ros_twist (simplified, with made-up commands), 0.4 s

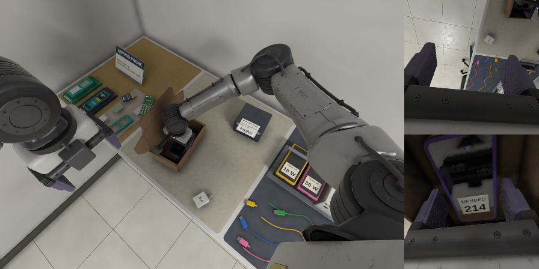R 493 -278 28, 0 0 -100, 99 15 0, 78. L 448 -28 397, 0 0 -100, 0 -100 0, 94. Base. Head -52 61. Camera 201 -51 735, 30 -38 -87, -78 -62 0

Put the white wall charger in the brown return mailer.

right_twist: {linear: {x: -0.025, y: 0.014, z: 0.170}, angular: {x: 0.02, y: 0.01, z: -0.07}}
right_gripper: {position: 0.058}
left_twist: {linear: {x: 0.000, y: 0.000, z: 0.000}, angular: {x: 0.00, y: 0.00, z: 0.00}}
left_gripper: {position: 0.094}
cmd_vel: {linear: {x: 0.000, y: 0.000}, angular: {z: 0.000}}
head: {pan: 0.00, tilt: 0.00}
